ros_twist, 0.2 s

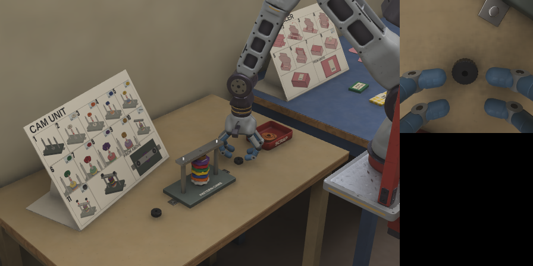R 702 189 796, 0 0 -100, 86 50 0, 38, tips 19 -27 130, 18 27 131, -18 26 130, -18 -26 130. Base. Camera -291 1374 1746, 61 -62 -49, -71 -70 1

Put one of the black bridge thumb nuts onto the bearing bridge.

twist: {linear: {x: 0.000, y: 0.001, z: -0.045}, angular: {x: 0.00, y: 0.00, z: 0.00}}
gripper: {position: 0.038}
thumb: {thumb_x: 0.000, thumb_y: 0.000, thumb_z: 0.000}
index: {index_x: 0.000, index_y: 0.000, index_z: 0.000}
middle: {middle_x: 0.000, middle_y: 0.000, middle_z: 0.000}
ring: {ring_x: 0.000, ring_y: 0.000, ring_z: 0.000}
cmd_vel: {linear: {x: 0.000, y: 0.000}, angular: {z: 0.00}}
